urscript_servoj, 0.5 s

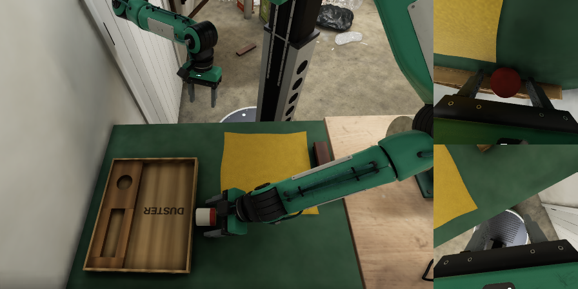R joints 42 18 -89 119 30 -93 66, 347 36 107, 21 12 -97, 50 -87 0, 65. L joints 18 56 -52 90 81 -20 145, 565 325 20, 54 -49 -68, 67 74 0, 80. Torso joints 854. Base. Camera 629 514 732, -28 -43 -86, -76 64 -7
servoj([0.7332, 0.3209, -1.5529, 2.0829, 0.5174, -1.6234, 1.1448]) # right
rq_move(104) # right
servoj([0.3152, 0.9809, -0.9110, 1.5768, 1.4181, -0.3495, 2.5377]) # left
rq_move(69) # left
set_torso([0.854])
set_base([0.000, 0.000, 0.0000])

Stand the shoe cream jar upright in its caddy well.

servoj([0.3153, 0.9825, -0.9102, 1.5782, 1.4241, -0.3516, 2.5349]) # left
rq_move(236) # left
set_base([0.000, 0.000, 0.0002])
